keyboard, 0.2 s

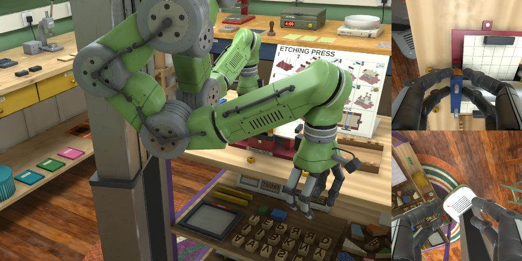R 218 519 722, 0 100 0, -79 0 -61, 48, tips 18 -32 146, 18 32 147, -18 32 146, -18 -32 147. L 165 593 1322, 8 100 -5, 52 0 85, 13, tips 18 17 144, 18 -13 144, -18 -17 146, -18 15 146. Base. Camera 715, -2 43 90, 100 4 0

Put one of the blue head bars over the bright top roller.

L> z4 thumb 0 -1 0 index 0 3 -1
